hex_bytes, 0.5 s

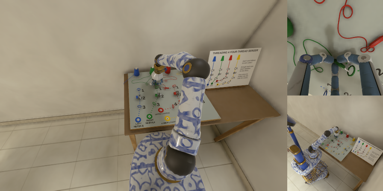R 103 636 636, -2 99 12, 15 12 -98, 10, tips 0 -12 131, 12 6 132, -12 6 132. Base. Head -7 51. Camera 1430, 0 78 62, 100 0 0

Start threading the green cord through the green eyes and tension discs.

7E290581890E7FD836F26800800800800800800800800800800800800800800
